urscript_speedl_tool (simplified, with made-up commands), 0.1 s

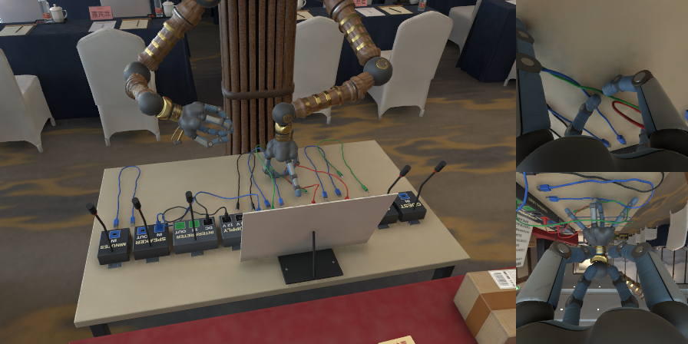R -116 739 1242, 86 48 16, 20 -62 76, 38, tips 0 -29 179, 29 0 179, 0 28 179, -28 0 179. L 94 964 1268, 0 100 -1, 91 0 41, 12, tips 0 15 163, 141 0 162, 0 -16 163, -145 0 158. Base. Camera 965, 0 60 80, 100 0 0

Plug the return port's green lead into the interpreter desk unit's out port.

right: speedl(in_tool([0.000, 0.000, 0.000, 0.00, 0.00, 0.00]), a=5)
right: rq_move(206)
right: set_thumb([0.000, 0.000, 0.000])
right: set_index([0.000, 0.000, 0.000])
right: set_middle([0.000, 0.000, 0.000])
right: set_ring([0.000, 0.000, 0.000])
left: speedl(in_tool([0.000, 0.000, 0.000, 0.00, 0.00, 0.00]), a=5)
left: rq_move(251)
left: set_thumb([0.000, -0.021, -0.002])
left: set_index([0.000, 0.000, 0.000])
left: set_middle([-0.001, 0.018, 0.000])
left: set_ring([0.000, 0.000, 0.000])
set_base([0.000, 0.000, 0.00])
